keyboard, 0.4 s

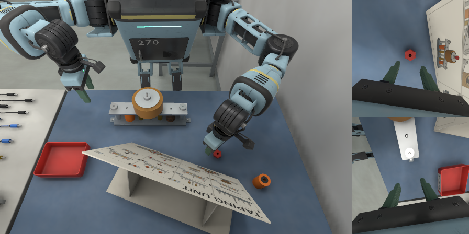R -290 487 407, -1 100 1, 6 1 -100, 52. L 162 600 257, 0 100 0, -75 0 -67, 53. Base. Camera 652, 3 84 54, 100 -4 0

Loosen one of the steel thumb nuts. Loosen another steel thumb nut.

R> d63 f28 s9 q5 L> a64 r44 w54 e42
